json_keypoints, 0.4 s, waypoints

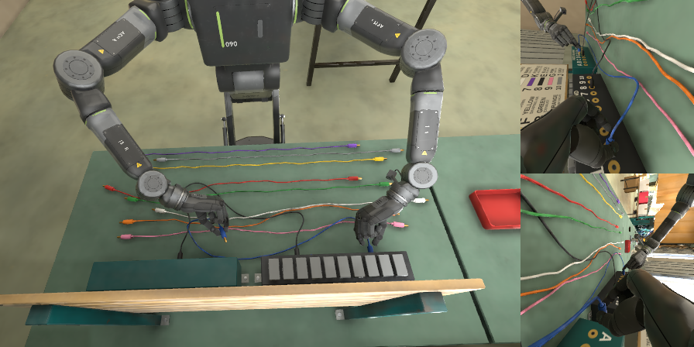R 592 -89 91, 64 31 -70, -43 90 1, 1, tips 17 36 124, 16 59 125, 6 45 63, -10 42 56, -22 42 51. L 636 323 61, 72 -4 -69, 4 100 -2, 9, tips 15 -29 124, 15 -64 125, 7 -43 74, -10 -40 66, -21 -39 60. Base. Camera 832 32 809, -50 -1 -87, 4 100 -3
{"right": {"points": [515.0, -126.9, 174.4, 597.0, -98.7, 90.7, 587.9, -79.5, 91.0], "thumb": [16.7, 35.8, 124.3], "index": [15.7, 59.1, 125.5], "middle": [6.4, 45.0, 63.0], "ring": [-9.9, 42.0, 56.2], "little": [-22.0, 42.0, 51.0]}, "left": {"points": [549.5, 327.9, 143.8, 636.3, 337.5, 60.3, 635.3, 308.4, 60.9], "thumb": [14.9, -29.3, 124.2], "index": [15.4, -63.7, 125.1], "middle": [6.5, -43.1, 74.4], "ring": [-9.6, -40.0, 66.0], "little": [-21.2, -39.0, 59.8]}, "base": [0.0, 0.0, 0.000]}

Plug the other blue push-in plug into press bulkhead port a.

{"right": {"points": [525.0, -93.7, 172.9, 611.7, -89.5, 89.6, 608.7, -69.7, 89.8], "thumb": [17.2, 47.6, 120.4], "index": [17.6, 47.8, 121.6], "ring": [-10.7, 42.8, 55.4], "little": [-21.4, 41.2, 51.2]}, "left": {"points": [549.4, 328.0, 143.9, 636.2, 337.5, 60.4, 635.1, 308.6, 61.0], "thumb": [14.8, -28.7, 124.3], "index": [14.7, -64.3, 124.9], "middle": [6.5, -43.1, 74.5], "ring": [-9.6, -40.3, 65.5], "little": [-21.0, -39.1, 59.9]}}
